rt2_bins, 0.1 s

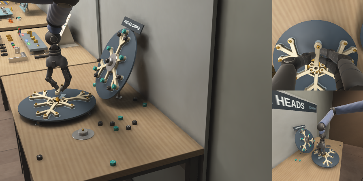R 605 -371 93, 2 -4 -100, 50 -86 4, 10, tips 0 -18 175, 15 15 177, -15 14 177. Base. Camera -595 -1780 822, 73 56 -39, 60 -80 -2

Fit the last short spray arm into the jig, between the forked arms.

0 128 128 128 128 128 128 255 128 128 128 128 128 128 128 128 128 128 128 128
